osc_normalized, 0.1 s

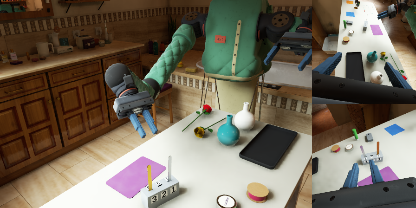R 1041 55 157, 35 74 -58, 90 -43 1, 28. L 639 337 286, 72 -32 -61, -43 -90 -4, 110. Camera 1545 415 511, -77 -50 -40, -53 85 -4

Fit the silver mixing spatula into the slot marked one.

[-0.001, 0.001, 0.002, 0.000, 0.000, 0.000, 0.49, 0.000, 0.000, 0.000, 0.000, 0.000, 0.000, -1.00]
